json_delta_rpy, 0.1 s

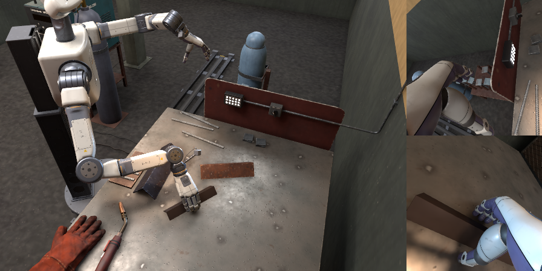R 454 -565 14, 4 -1 -100, 27 -96 2, 75, tips 15 2 125, 21 92 126, 4 90 125, -12 91 121, -27 92 108. L 610 -7 363, 0 0 -100, -100 0 0, 96, tips 15 12 123, 21 -106 124, 4 -106 125, -13 -107 122, -28 -104 102. Base. Camera 289 -1312 1091, 20 71 -68, 97 -26 2

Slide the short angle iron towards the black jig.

{"right": {"position": {"x": 0.1, "y": 0.1, "z": 7.9}, "rotation": {"roll": -0.1, "pitch": 0.1, "yaw": 0.5}, "grip": 0.86, "thumb": {"thumb_x": 0.0, "thumb_y": 1.8, "thumb_z": 0.5}, "index": {"index_x": 0.1, "index_y": -0.9, "index_z": -0.1}}}
